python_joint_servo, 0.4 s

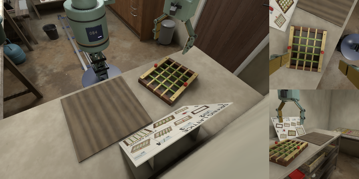R joints -22 35 113 0 32 96, 677 265 244, 0 0 -100, -96 -28 0, 176. Torso joints 221. Camera 1128 -228 680, -51 32 -80, 49 87 3
arm.servo_j([-0.388, 0.612, 1.965, 0.001, 0.567, 1.672])
arm.gripper.move(0.176)
torso.move(0.221)

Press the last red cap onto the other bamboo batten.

finish()
